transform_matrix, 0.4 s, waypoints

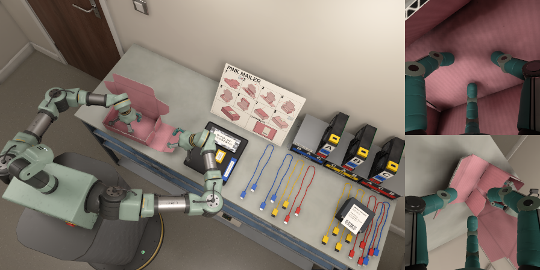R 441 -293 104, 7 70 -71, 8 71 70, 50, tips 0 -33 147, 29 16 146, -29 16 146. L 498 -20 18, 0 0 -100, 11 99 0, 60, tips 0 38 147, 31 -20 147, -33 -20 147. Base. Camera -84 -607 1492, 39 13 -91, 30 -95 0
right matrix: -0.994 0.077 0.072 0.441 0.106 0.705 0.701 -0.293 0.003 0.705 -0.710 0.104; gripper: 0.050; thumb: 0.000 -0.033 0.147; index: 0.029 0.016 0.146; middle: -0.029 0.016 0.146
left matrix: -0.994 0.108 0.001 0.498 0.108 0.994 -0.002 -0.020 -0.002 -0.002 -1.000 0.018; gripper: 0.060; thumb: 0.000 0.038 0.147; index: 0.031 -0.020 0.147; middle: -0.033 -0.020 0.147
base: 0.000 0.000 0.000

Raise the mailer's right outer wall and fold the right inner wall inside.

right matrix: -0.995 0.079 0.068 0.440 0.104 0.716 0.690 -0.305 0.006 0.694 -0.720 0.063; index: 0.029 0.017 0.146; middle: -0.029 0.017 0.146
left matrix: -0.994 0.113 -0.004 0.497 0.113 0.994 0.002 -0.019 0.005 0.001 -1.000 0.009; gripper: 0.064; thumb: 0.000 0.038 0.146; index: 0.035 -0.017 0.148; middle: -0.036 -0.023 0.148
